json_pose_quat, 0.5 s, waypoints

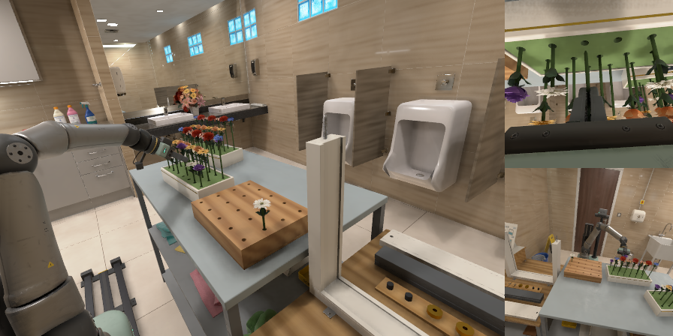R 484 393 285, 78 4 -62, -5 100 -1, 5. Base. Camera 195 -524 566, 52 78 -35, 81 -58 -10
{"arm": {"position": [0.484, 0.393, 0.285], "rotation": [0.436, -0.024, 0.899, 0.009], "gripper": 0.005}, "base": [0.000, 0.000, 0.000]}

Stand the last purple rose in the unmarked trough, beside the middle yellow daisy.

{"arm": {"position": [0.487, 0.393, 0.276], "rotation": [0.436, -0.025, 0.899, 0.010], "gripper": 0.000}}
